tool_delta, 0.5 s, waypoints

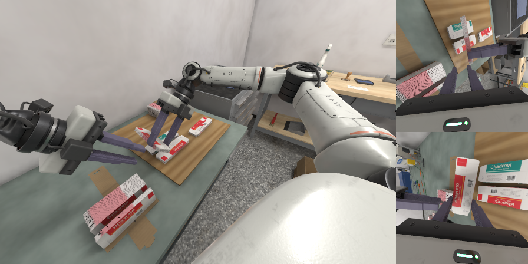R -137 324 331, -48 74 -47, 52 67 53, 57. L -177 289 249, 48 77 41, 59 -63 50, 32. Base. Camera 1314, 0 64 77, 100 0 0

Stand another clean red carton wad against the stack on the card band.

R481476515506491492496 L544507499489514485500 B500500500
